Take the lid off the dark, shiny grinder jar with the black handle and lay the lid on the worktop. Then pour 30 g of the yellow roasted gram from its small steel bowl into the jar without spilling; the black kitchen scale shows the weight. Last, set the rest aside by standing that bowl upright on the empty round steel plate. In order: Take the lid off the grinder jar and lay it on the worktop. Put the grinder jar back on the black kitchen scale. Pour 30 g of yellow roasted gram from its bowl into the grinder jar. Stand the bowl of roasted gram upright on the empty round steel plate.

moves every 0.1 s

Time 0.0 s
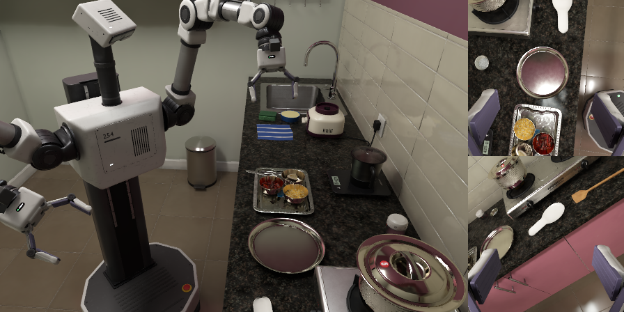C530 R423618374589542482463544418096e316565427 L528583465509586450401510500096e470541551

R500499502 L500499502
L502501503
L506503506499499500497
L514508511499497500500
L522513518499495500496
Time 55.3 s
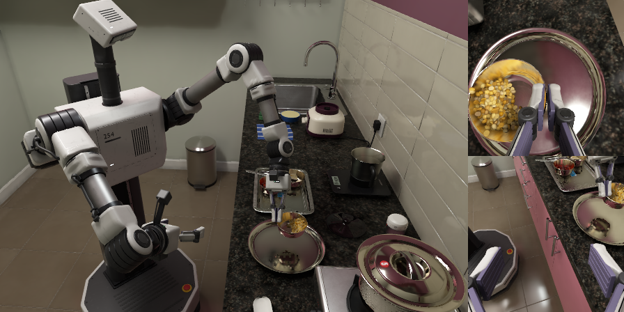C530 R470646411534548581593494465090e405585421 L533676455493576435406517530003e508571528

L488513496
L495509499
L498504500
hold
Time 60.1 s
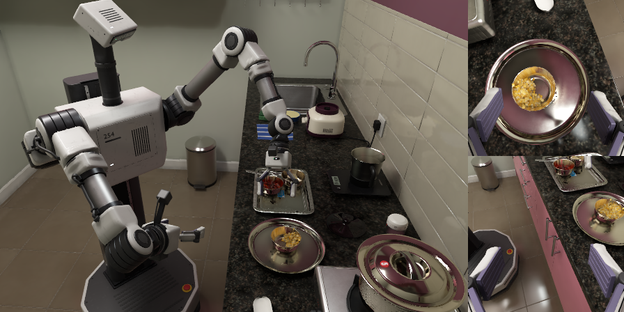C530 R470646411534548581593494465090e405585421 L533658461492575435407517532090e504561542

L499499501
hold
hold
hold
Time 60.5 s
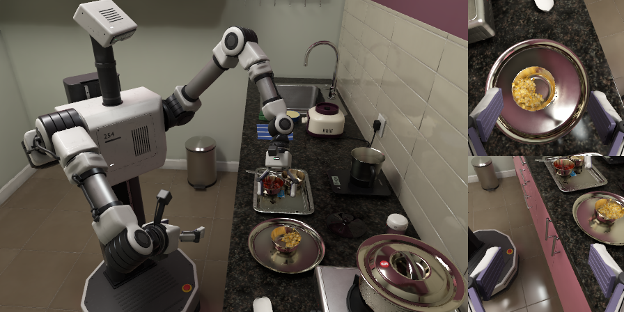C530 R470646411534548581593494465090e405585421 L533658461492575435407517532090e504561542

hold
hold
hold
hold
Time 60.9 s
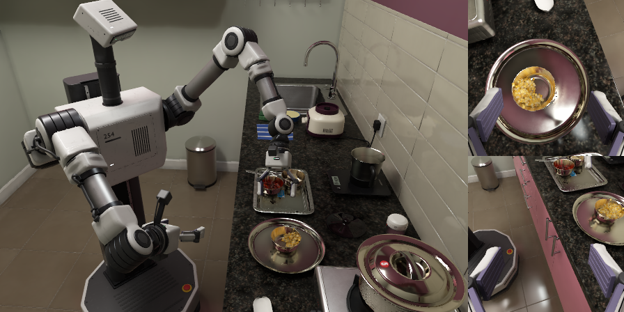C530 R470646411534548581593494465090e405585421 L533658461492575435407517532090e504561542

done
